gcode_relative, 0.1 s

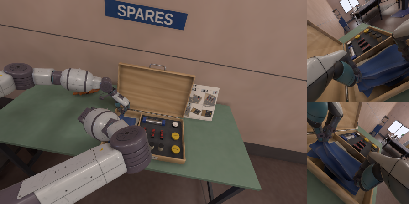R 689 -131 64, 0 -1 -100, 59 -81 1, 0, tips 20 47 153, 30 58 154, 8 58 153. L 876 -54 100, -1 0 -100, -44 90 0, 0, tips 21 -52 153, 30 -63 155, 5 -58 153. Base. Camera 296 -562 928, 67 31 -67, 52 -84 13

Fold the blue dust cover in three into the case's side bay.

T1 G91 G1 X1.6 Y-3.5 Z-2.3 A0.0 B0.0 C0.0 S0.4
T2 G91 G1 X4.2 Y-8.2 Z-6.0
